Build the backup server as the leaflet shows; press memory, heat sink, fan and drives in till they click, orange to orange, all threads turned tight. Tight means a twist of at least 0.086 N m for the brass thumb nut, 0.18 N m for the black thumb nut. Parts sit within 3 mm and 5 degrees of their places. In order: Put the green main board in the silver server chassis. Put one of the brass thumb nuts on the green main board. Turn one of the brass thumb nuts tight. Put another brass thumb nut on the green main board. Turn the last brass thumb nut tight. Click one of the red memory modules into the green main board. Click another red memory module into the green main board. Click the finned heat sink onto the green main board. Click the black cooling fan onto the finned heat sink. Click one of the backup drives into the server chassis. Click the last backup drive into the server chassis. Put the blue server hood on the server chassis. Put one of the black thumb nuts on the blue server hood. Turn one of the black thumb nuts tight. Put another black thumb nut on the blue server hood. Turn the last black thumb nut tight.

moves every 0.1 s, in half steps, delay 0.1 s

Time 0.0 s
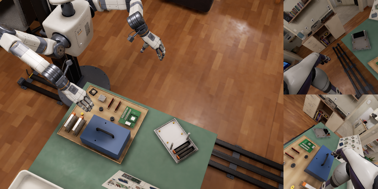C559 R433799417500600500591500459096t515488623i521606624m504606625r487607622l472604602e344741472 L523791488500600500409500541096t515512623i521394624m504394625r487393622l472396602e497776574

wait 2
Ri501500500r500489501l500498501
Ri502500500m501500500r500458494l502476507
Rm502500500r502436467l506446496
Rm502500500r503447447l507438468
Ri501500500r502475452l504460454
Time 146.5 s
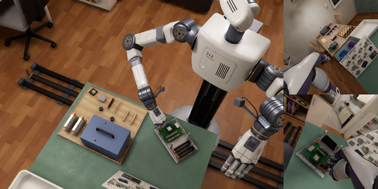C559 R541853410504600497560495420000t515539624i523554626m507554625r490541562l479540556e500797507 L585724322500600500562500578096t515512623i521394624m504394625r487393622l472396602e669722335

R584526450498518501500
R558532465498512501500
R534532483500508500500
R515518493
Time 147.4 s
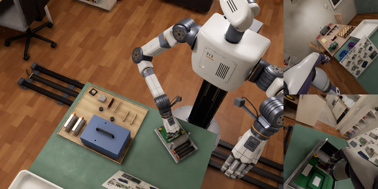C559 R555860402503600496552495415000t515539624i523554626m507554625r490541562l479540556e511809500 L585724322500600500562500578096t515512623i521394624m504394625r487393622l472396602e669722335

R498512501496506498500
R500512500
R500514500
R498514501
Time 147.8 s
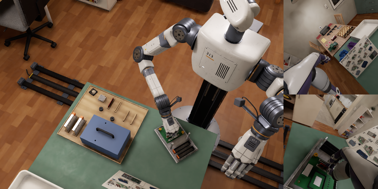C559 R555862402504600494549492413000t515539624i524553626m506554625r490541562l479540556e512810502 L585724322500600500562500578096t515512623i521394624m504394625r487393622l472396602e669722335

R499518503
R498522504t502508498m500496498
Rt502510497i499495498
R498510501t502511496m500495497r500500499l500500499
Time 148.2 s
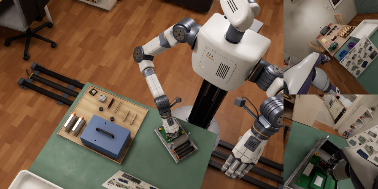C559 R555864402504600493549492413000t515538624i524554626m506554625r490541562l479540556e513810502 L585724322500600500562500578096t515512623i521394624m504394625r487393622l472396602e669722335

Rt502512496i498494497m500494497
hold
Rt502514495i498493497m499493497r500500499
R501502502
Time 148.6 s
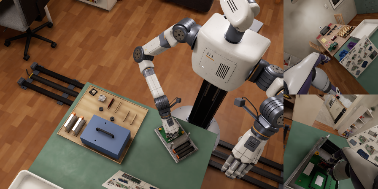C559 R555864402504600493549492413000t515539624i524554625m507554624r490541561l478540555e513810502 L585724322500600500562500578096t515512623i521394624m504394625r487393622l472396602e669722335

R500496500t502516494i498492497m499492496r500501498l500501499
R500492500
Rt502518493i497491496m500491495l500501498
R500496500t503519492i497490496
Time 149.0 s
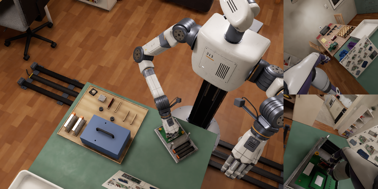C559 R555864402504600494549492413000t515539624i524554625m506554625r490542559l478541554e512810502 L585724322500600500562500578096t515512623i521394624m504394625r487393622l472396602e669722335

hold
Rt503521492i498489496m499490495r500501499
Rt503522491i497488495m498489494r500501498l501500499
R500498500
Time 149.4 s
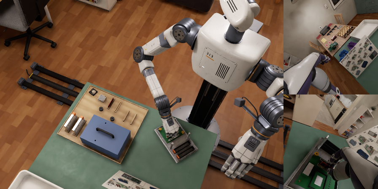C559 R555863402504600494549492413000t515540624i524554626m507554624r490542558l478541553e512810502 L585724322500600500562500578096t515512623i521394624m504394625r487393622l472396602e669722335

R500496500t503524490i496487495m498488494
Rt503525489i497486494m500488494l500501499
hold
hold
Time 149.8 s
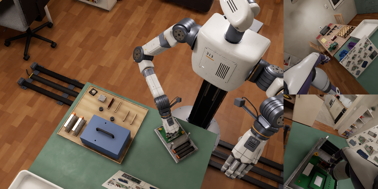C559 R555863402504600494549492413000t515540624i523554626m504553624r490543557l479541552e512810502 L585724322500600500562500578096t515512623i521394624m504394625r487393622l472396602e669722335

R500496500
R500492500
hold
hold
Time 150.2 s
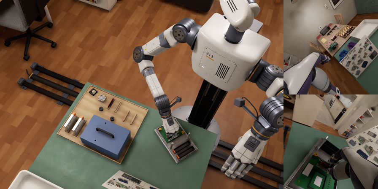C559 R555862402504600494549492413000t515540624i524553626m506554625r490543557l478542551e512809502 L585724322500600500562500578096t515512623i521394624m504394625r487393622l472396602e669722335

hold
R502504499501496502500t504531485i496484493m498486492r499500499
R502510499500492504500t504532484i496483492m498485491
R503512501500494504500t504532483
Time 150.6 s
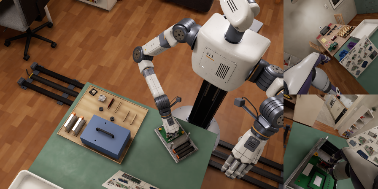C559 R555862402503600494551494414000t516540624i523553626m509553624r490543556l478542551e512809501 L585724322500600500562500578096t515512623i521394624m504394625r487393622l472396602e669722335

R501510502t502525489i497487494m496487493
R500506500t501509497i499496498m498496498
Rt500499500i499501500m500501500
Rt500498500i500502500m501502500
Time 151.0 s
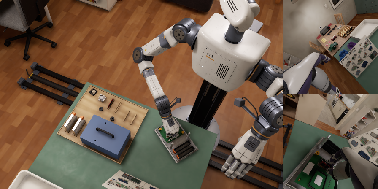C559 R555864402502600494552494415001t516539624i524554626m509554625r489543556l478542551e512810501 L585724322500600500562500578096t515512623i521394624m504394625r487393622l472396602e669722335

hold
R500492500
R501484502t499500500i500495500m497496501r501498510l501497509
R500486500t500507498i500496499m496497500l501497508
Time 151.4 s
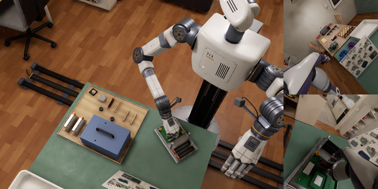C559 R555863402502600494552494415004t516537624i523556626m510556625r489543556l478542551e512810501 L585724322500600500562500578096t515512623i521394624m504394625r487393622l472396602e669722335

R500494500500498500500t502520492i498490496m496491496r500499506l501498505
Rt504533484i497486492m498487491r500501498l500501498
R498502501500500500500t505534483i496485492m499485491r500500497l501500497
Rr500500497l501500497
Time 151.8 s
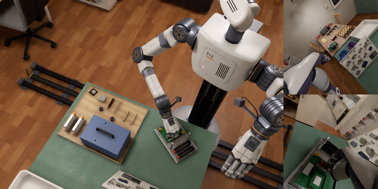C559 R555862402502600494553494415000t515540624i525553625m508554625r490541562l479540556e511809501 L585724322500600500562500578096t515512623i521394624m504394625r487393622l472396602e669722335

R500500500500502500500t504532484r500500497l501501498
Rt505531484i498483492m500485491l500500498
Ri499482492r500500497l500500498
Rt504531484r500501497l500500498
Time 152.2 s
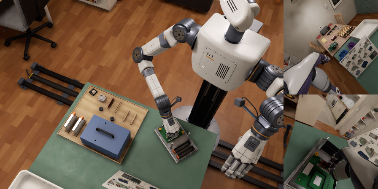C559 R555862402502600494552494415000t515540624i522554625m506553624r490541559l479540554e511809501 L585724322500600500562500578096t515512623i521394624m504394625r487393622l472396602e669722335

hold
hold
R500508500m499486492r499501498l500501499
R498514501
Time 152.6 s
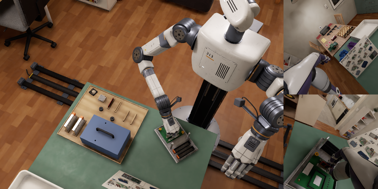C559 R555862402502600494552494415000t515540624i523554625m506553624r490542557l479540552e512809501 L585724322500600500562500578096t515512623i521394624m504394625r487393622l472396602e669722335

R499518503
R499518503t503531484m501485491r500501499l500501499
R499518503
hold
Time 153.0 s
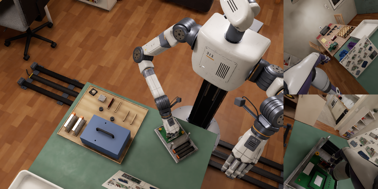C559 R555863402502600493552493415000t514540624i522554625m503553624r490543556l478542551e512810501 L586724322500600500562500578096t515512623i521394624m504394625r487393622l472396602e669722335

R498518504
hold
Rt505531483i497483492m502486492
R499514503
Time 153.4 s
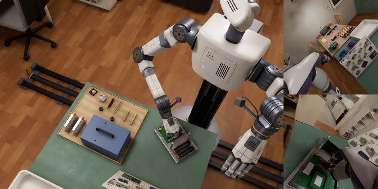C559 R555863402502600493552493415000t514541623i521554625m503553624r490543556l478542551e512810501 L586724322500600500562500578096t515512623i521394624m504394625r487393622l472396602e669722335

R498508501
R496500500
R494494499
R496492498
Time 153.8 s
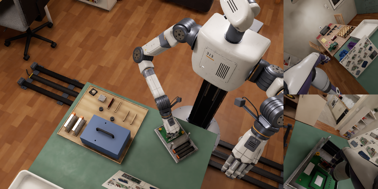C559 R555863402502600494552494415000t513541623i517555625m501552624r490543556l478542551e512810501 L585724322500600500562500578096t515512623i521394624m504394625r487393622l472396602e669722335

hold
Rt505531484i503481491m504488493
hold
hold
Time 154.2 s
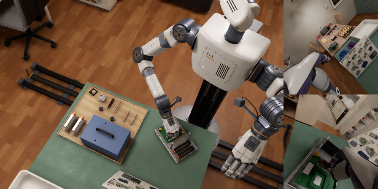C559 R555862402502600494552494415000t515540623i522555625m501552624r490543556l478542551e511809501 L585724322500600500562500578096t515512623i521394624m504394625r487393622l472396602e669722335

R500498500i497482492
R500496500
hold
hold
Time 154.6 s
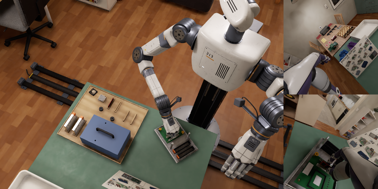C559 R555862402502600494552494415000t515540623i524554625m501552624r490543556l478542551e511809501 L585724322500600500562500578096t515512623i521394624m504394625r487393622l472396602e669722335

hold
R500496500
R500494500
R500494500
hold
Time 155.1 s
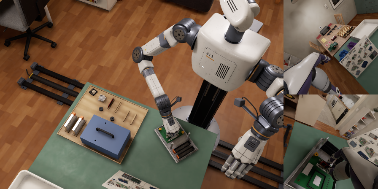C559 R555861402502600494552494415000t515540623i524554625m501552624r490543556l478542551e511809501 L585724322500600500562500578096t515512623i521394624m504394625r487393622l472396602e669722335

hold
hold
R500506500494492499500
R499512503492484498500m503486492
